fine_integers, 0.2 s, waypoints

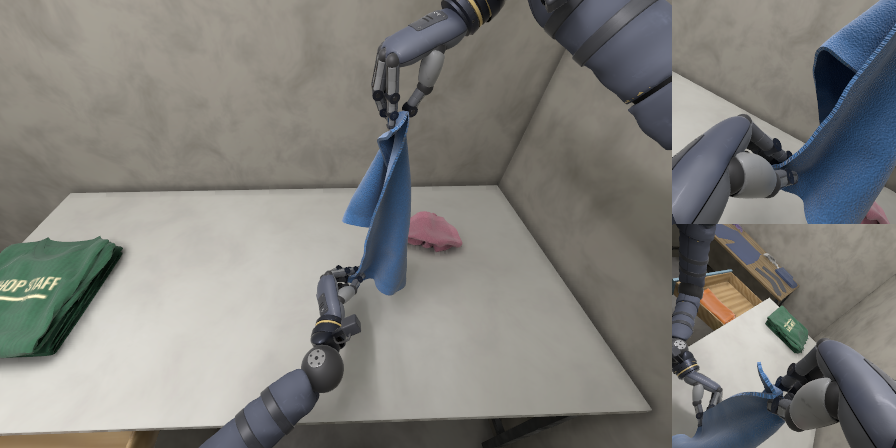R 545 -87 1302, -3 14 -99, -20 97 14, 0, tips 18 35 125, 22 51 126, 3 46 125, -13 47 122, -27 49 110. L 516 -50 948, 67 -67 -32, -74 -62 -26, 0, tips 16 -41 125, 23 -53 127, 4 -53 126, -13 -47 122, -28 -49 109. Base. Head 0 45. Camera 132 0 1494, 71 0 -71, 0 -100 0
54528,-8673,130244,3165,-31057,-2192,0,1839,3524,12490,2155,5135,12599,255,4574,12521,-1254,4700,12175,-2714,4924,10968,51587,-5024,94831,20126,-11857,16217,0,1569,-4060,12549,2316,-5316,12656,368,-5346,12625,-1299,-4692,12178,-2758,-4868,10905,0,0,0,-11,7848

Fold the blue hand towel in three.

54498,-8683,130253,3178,-31059,-2182,0,1916,6907,10885,1916,3188,11646,483,3836,12084,-1251,4646,12170,-2781,4995,10960,51581,-5020,94827,20126,-11860,16216,47,1858,-7555,10789,1900,-3268,11735,470,-4217,12042,-1298,-4683,12178,-2749,-4864,10905,-19,0,-1,-13,7849
